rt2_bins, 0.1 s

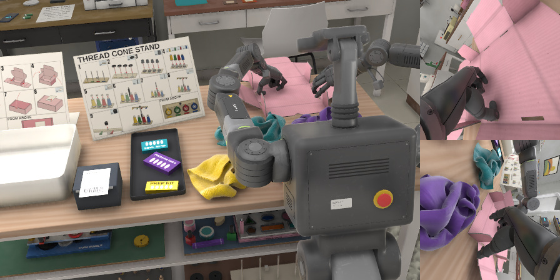R 557 -134 85, 52 0 -86, 1 100 0, 89, tips 15 -4 125, 21 99 126, 4 102 126, -12 100 121, -28 100 105. L 749 38 0, 17 4 -98, -31 95 -1, 30, tips 16 -16 107, 16 -78 107, 6 -44 74, -10 -40 66, -22 -39 60. Base. Camera -812 390 856, 83 -5 -56, -10 -99 -5

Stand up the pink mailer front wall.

0 129 128 127 128 128 128 24 128 129 128 128 128 128 128 126 128 128 127 128 128 127 129 128 128 128 128 128 128 169 128 128 128 128 128 128 128 128 128 128 128 128 128 128 128 128 128 128
